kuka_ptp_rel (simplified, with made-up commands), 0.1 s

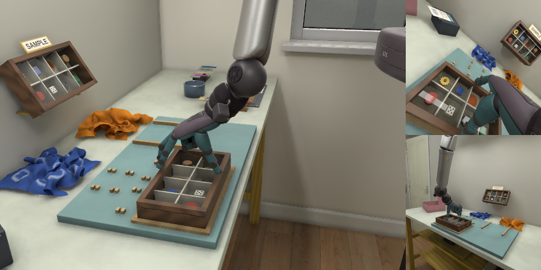R joints 31 67 24 109 31 -38 -37, 529 -91 904, 0 0 -100, 92 -40 0, 96, tips 9 -14 121, 22 115 120, 4 117 124, -10 43 56, -22 42 51. Torso joints 882. Base. Camera 603 631 1309, -13 -90 -41, -99 14 -1

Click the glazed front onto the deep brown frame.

PTP_REL {A1 0.69, A2 -1.21, A3 0.71, A4 1.21, A5 -0.25, A6 -0.36, A7 0.19}
GRIP(93.2)
